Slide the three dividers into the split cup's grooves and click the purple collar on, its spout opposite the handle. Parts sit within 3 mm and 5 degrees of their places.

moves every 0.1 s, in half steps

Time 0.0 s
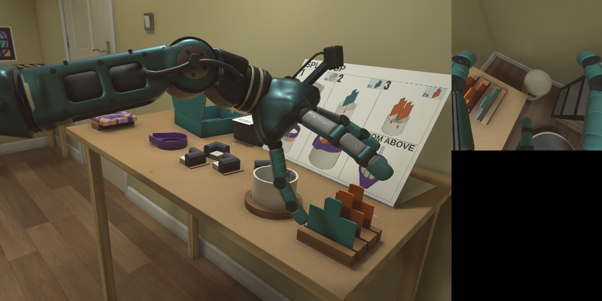C520 R542543351570562465439528426148t500416653i573542653m427542653e430514333

hold
R495502513493498504500t500506500i495497500m505497500
R491504536485494510500t500512500i490494500m510494500
R484508563473492518500t500511500i490494500m510494500
R479512584461488526500t500509500i491495500m509495500
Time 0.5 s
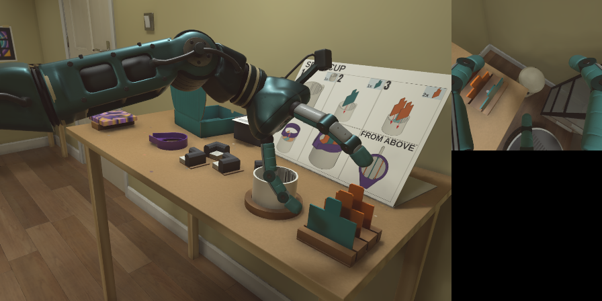C520 R539544361566563459440511420128t500428653i562536653m438536653e433515335

R476512596456486528500t500506500i491495500m509495500
R473514600456486528500t500505500i491495500m509495500
R475512590460488527500t500505500i491495500m509495500
R479508575465490524500t500507500i491495500m509495500
R482506558474492519500t500508500i491495500m509495500
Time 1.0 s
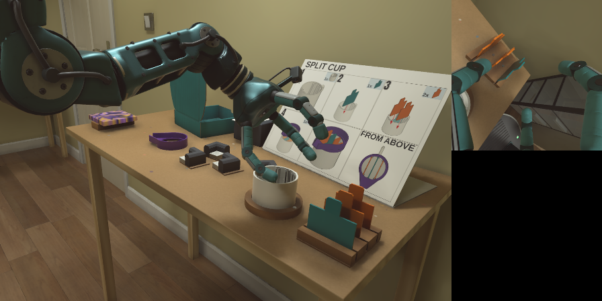C520 R533547383557558443452467419101t500438653i549528653m451528653e448512350

R485506543482494513500t500508500i490494500m510494500
R493504526488496508500t500508500i490494500m510494500
Rt500508500i490494500m510494500
Rt500508500i489494500m511494500
Rt500509500i489494500m511494500
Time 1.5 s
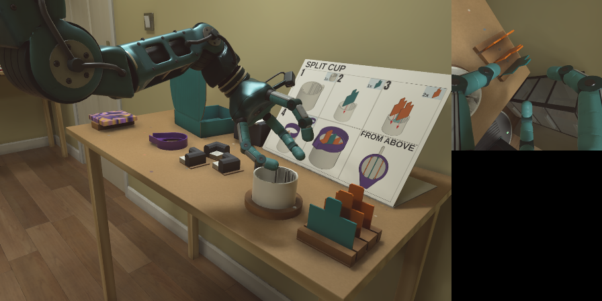C520 R531548388556557440456459420069t500450653i534520653m466520653e451510356

Rt500512500i489494500m511494500
Rt500512500i489493500m511493500
Rt500513499i489493499m511493499
Rt500513499i488493499m512493499
Rt500513500i495497500m505497500
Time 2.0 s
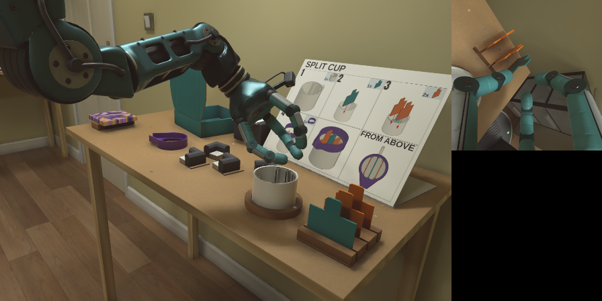C520 R531548388556557440456459420034t500468652i519511652m481511652e451510356

Rt500512500i496498500m504497500
Rt500512500i497498500m503498500
Rt500502499i495497498m505497498
Rt500503498i490494496m509495496
Rt500503500i499500500m501500500
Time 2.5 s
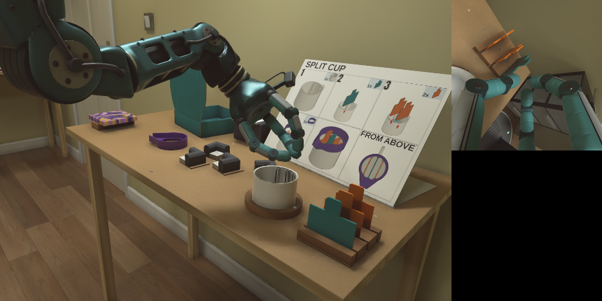C520 R531548388556557440456459420012t500481651i510506650m490506650e451510356

R508510489501500502500t500504500i499499500m501499500
R523520475503500501500t500506498i497498498m504498498
R534530461504500503500t500501500i503502501m497501501
R542536453t500499501
R541536456503500501500
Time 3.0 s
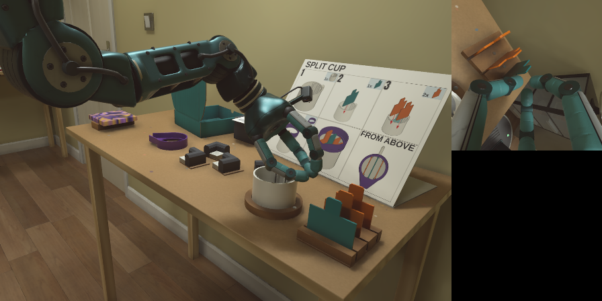C520 R539555379555559441456460420013t500484652i513507652m488507652e452511353

R533532464
R524526472
R520522477
R516518483
R514514487
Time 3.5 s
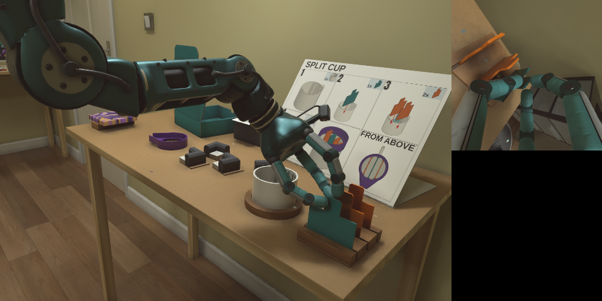C520 R545561373555559441456460419015t500484652i514508652m486508652e455511351

R509508491
hold
R500500500
hold
Rt500504500m503498500
Rt500503500
Rt500503500
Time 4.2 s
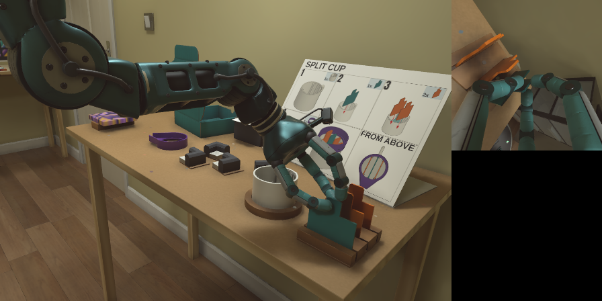C520 R546562372555559441456460419012t500487652i514508652m488507652e455511351

Rt500503500m503498500
Rt500503500
Rt500504500m503498500
hold
Rt500503500m503498500
Rt500504500
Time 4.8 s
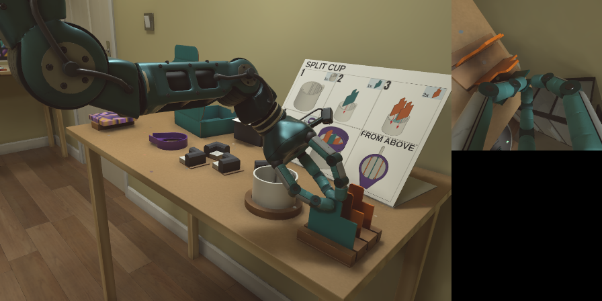C520 R546562372555559441456460419007t500491653i514508652m491505653e455511351

Rt500505499
Rm504498499
Rt500504498m505497498
Rt500503497m506497497
hold
R500486500
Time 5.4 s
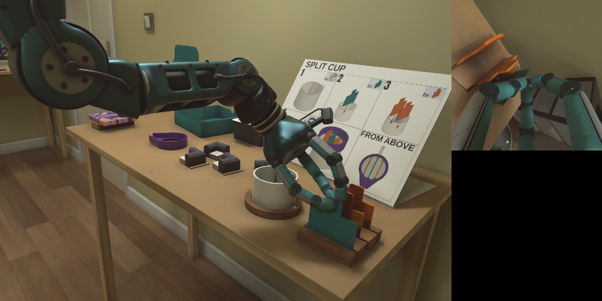C520 R546561372555559441456460419006t500491653i514508652m492505653e455511351

R500466500
R500442500
R500424500
R491414504500488500500
R481414511500472500500
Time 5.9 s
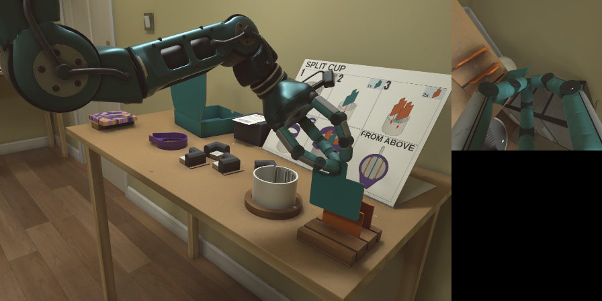C520 R545546373557560443459461418006t500491652i514508652m492505653e454511350

R467436519498458501500
R459466525498446501500
R458488532500440500500
R461494535500438500500
R469500542500438500500
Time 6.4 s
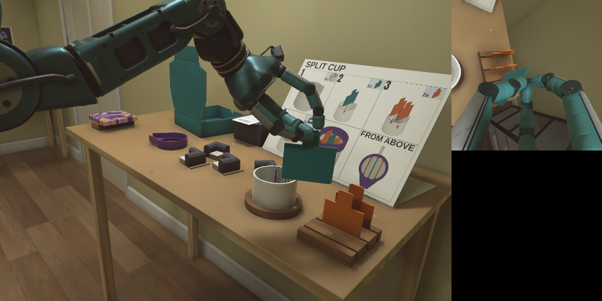C520 R535536382578560481509460409006t500491652i514508652m492505653e441514340

R475506550500438500500
R482510558500438500500
R486512563500438500500
R490508561500438500500
R491502554500438500500
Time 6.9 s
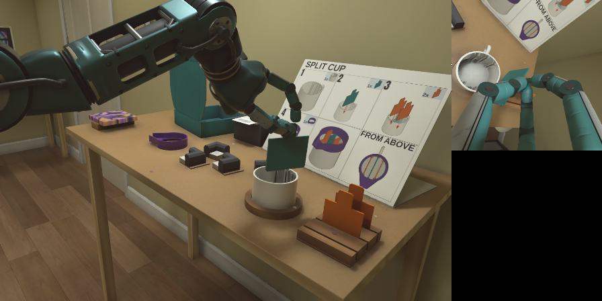C520 R530539399576560526556460428006t500491652i514508652m492505653e440514339

R490496543500442500500
R492492533500450500500
R492496524500460500500
R494504519500468500500
R497516513500480500500
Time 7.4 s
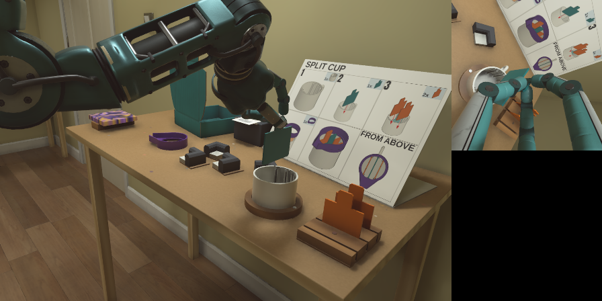C520 R528538406561560552579460453006t500491652i514508652m492505653e448513341

R498526505500490500500
R499520503
R500510500
hold
hold
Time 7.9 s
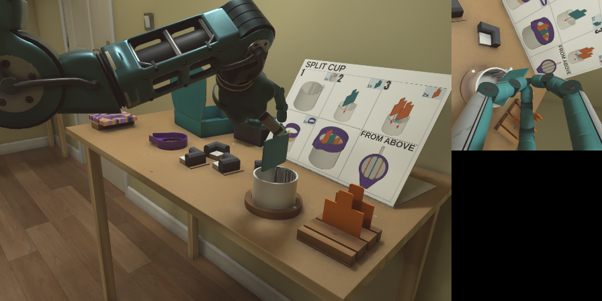C520 R527542407559560555581460457006t500491652i514508652m492505653e449513341

R500504496496506497500
R499506494496510495500
R498508496498510496500
R498508496499506498500
R499510498
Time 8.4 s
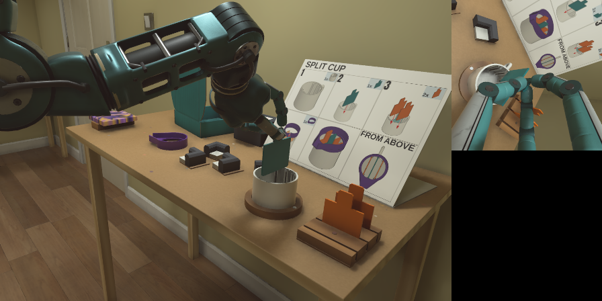C520 R527544406564559550577457453006t500491652i514508652m492505653e446514341

R502512499499500498500
R500518500
R500524500
R500532500
R500538500
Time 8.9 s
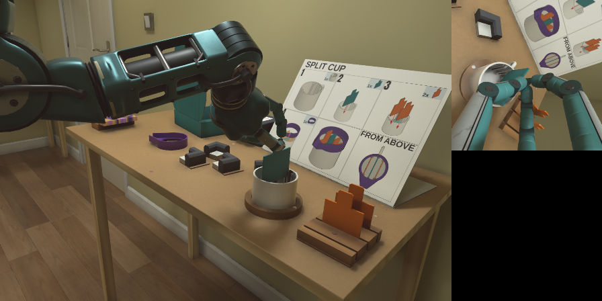C520 R528550406564559550577456453006t500491652i514508652m492505653e445514340

R499544498
R499544498
R500536500
R500528500
R500522500
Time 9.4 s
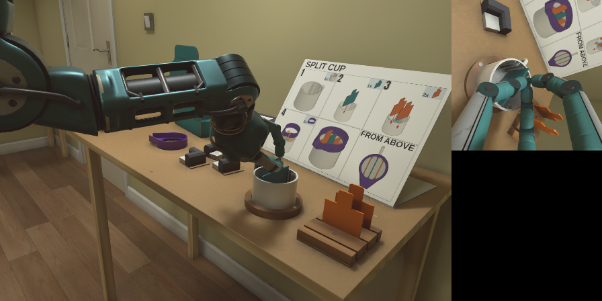C520 R528559406564559550577456453006t500491652i514508652m492505653e445514340

R500516500
hold
R500502500
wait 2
Rt500501500m501500499
Rt500501500m501500500
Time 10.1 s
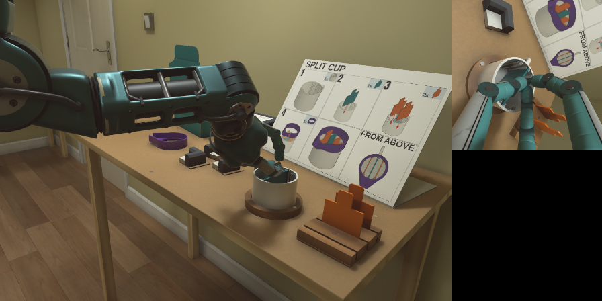C520 R528562406564559550577456453007t500491653i514508652m492505653e445514340

Rt500499500m499500500
Ri501501500
Rt500498499i502501500m499501499
R497498499t500497500i503502500m498501500
R494484496t500497500i503502500m497502500
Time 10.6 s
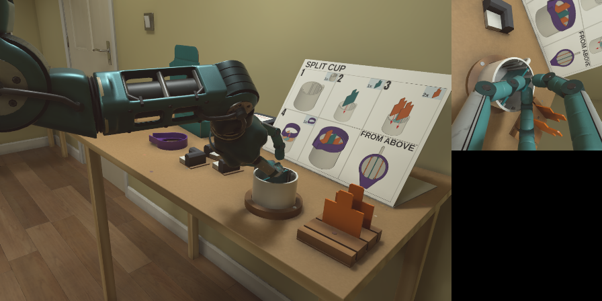C520 R527561406564559550577456453012t500488653i516509652m490506653e445514340

R491470491500502500500t500496500i501501500m496503500
R498470483500514500500i499500500
R512474474500528500500i498499500m498501499
R524480468502544499500i497498500
R535484463502554499500
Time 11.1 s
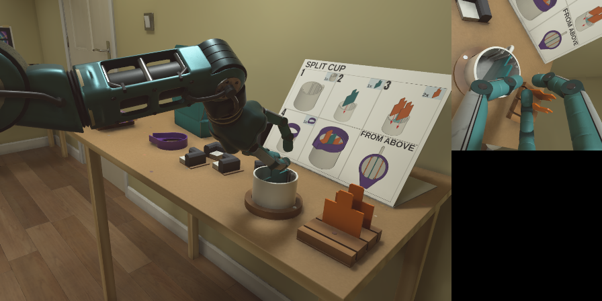C520 R531554399574559533563457435016t500484652i515509652m486508652e441514338

R536488465502560499500
R535492467502562499500
R532496473502562499500
R529500477503562501500
R527504482503562501500
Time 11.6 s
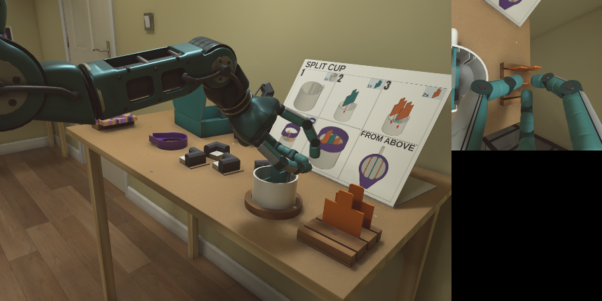C520 R540553390580558489518458411015t500484652i514508652m486508652e443514341

R524508486502562499500
R523508489502562499500
R522508489502560499500
R519508489503554501500
R519510489503548501500
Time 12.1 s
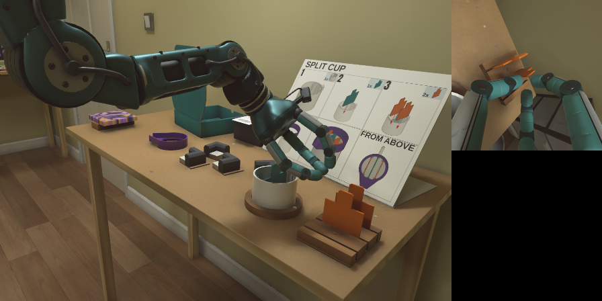C520 R545555387566558453474459412015t500484652i514508652m486508652e454511353

R521514483500538500500
R523520480500526500500
R522522476
R520520477
R517518480
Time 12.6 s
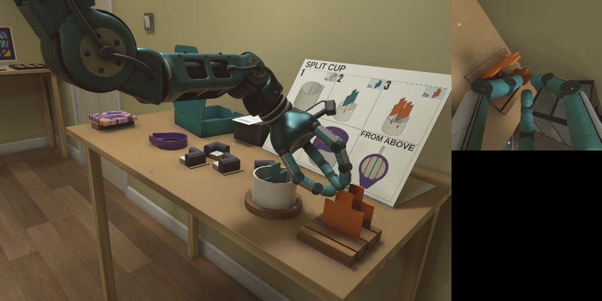C520 R551560380555559441457459419015t500484652i514508652m486508652e461507358

R513514485
R507508492
hold
hold
R500500500
Rt500503500m503498500
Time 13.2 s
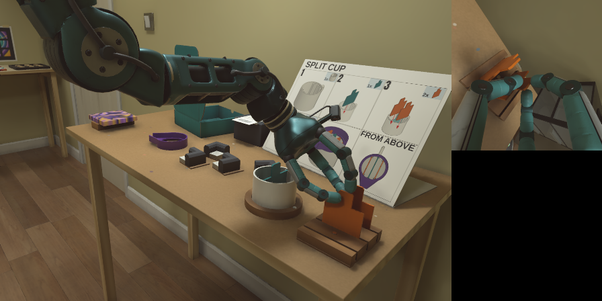C520 R552562379556559441457460419015t500484652i514508652m486508652e462507358

hold
Rt500503500
Rt500503500m503498500
Rt500504500
Rm503498500
hold
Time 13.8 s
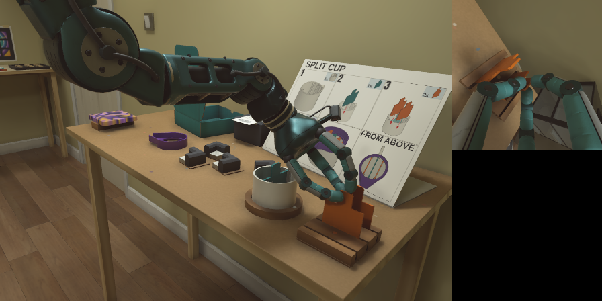C520 R552562379556559441457460419008t500490653i514508652m490506653e462507358

Rt500503500m503498500
Rt500504499
Rt500505499
Rt500505498m505497498
Rm506497497
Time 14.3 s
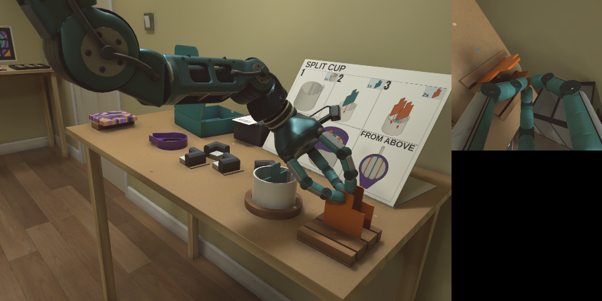C520 R552562379556559441457460419006t500492653i514508652m491505654e462507358

Rt500504497
R500496500
R500480500
R500458500
R500434500
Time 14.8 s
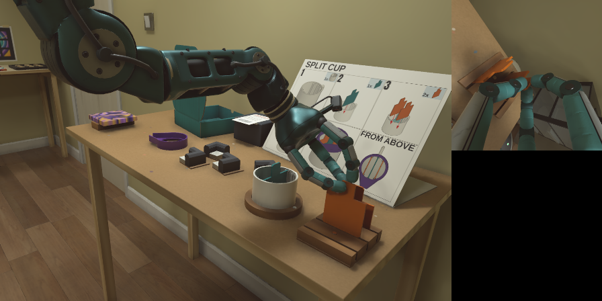C520 R552556379556559441457460419006t500492652i514508652m492505653e462507357

R498418501
R486400507500490500500
R468392516500476500500
R444396527497458499500
R427408538497444499500
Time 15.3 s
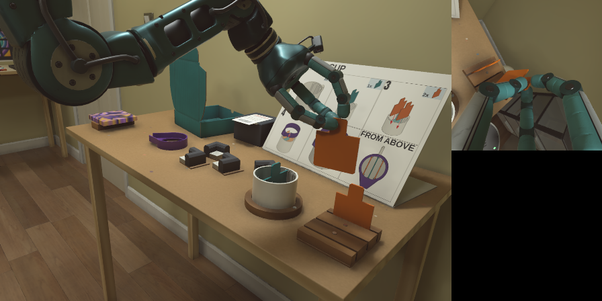C520 R546532383565559452472460413006t500492652i514508652m492505653e455510353

R424420540497440499500
R429432541497438499500
R438454542497436499500
R450480543496438502500
R462506541496438502500
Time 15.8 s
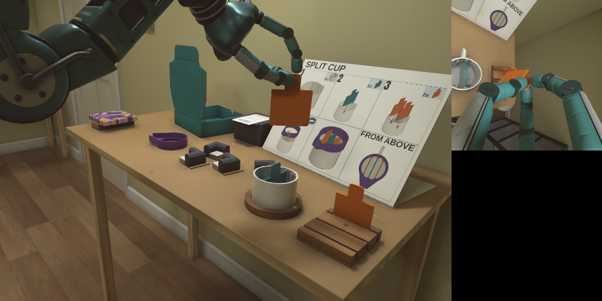C520 R527517396581558499529458414006t500492652i514508652m492505653e446513346

R473530540498438501500
R484554539500438500500
R492566538500440500500
R494566534500446500500
R496560529500454500500
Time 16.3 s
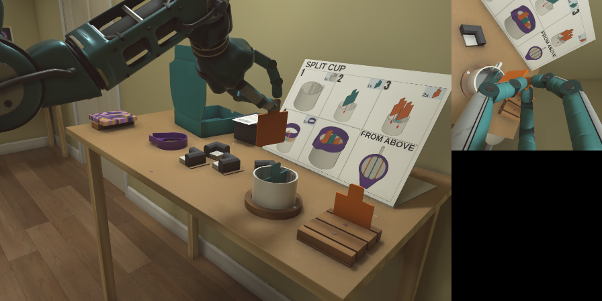C520 R523532407571558540568457441006t500492652i514508652m492505653e442514340

R500552522498466501500
R499544516498476501500
R499536507500488500500
R499532503500494500500
R500520500
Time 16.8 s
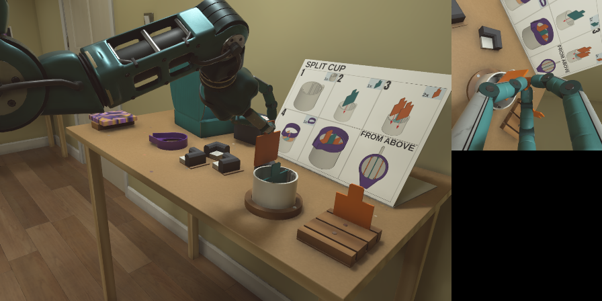C520 R523542410564559550577457453006t500492652i514508652m492505653e444514340

R500506500
hold
hold
R501506497496498495500
R503510496492496493500
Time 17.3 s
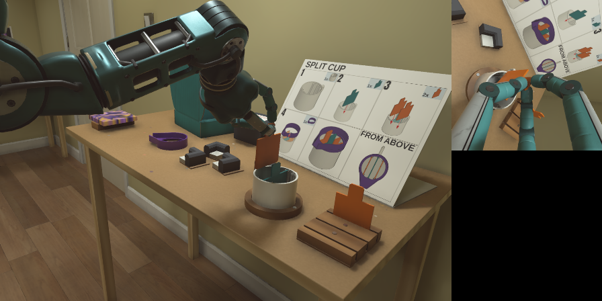C520 R523543410564558550576454454006t500492652i514508652m492505653e444514340

R503512496
R502512499
R500518500499500498500
R500522500
R499530498
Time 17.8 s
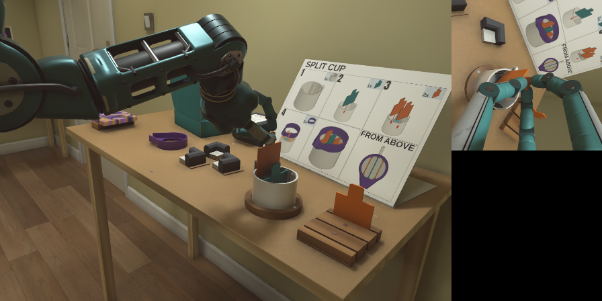C520 R524548410565558549576452456006t500492652i514508652m492505653e443514340

R499536498
R500542500
R500542500
R500538500
R497532499
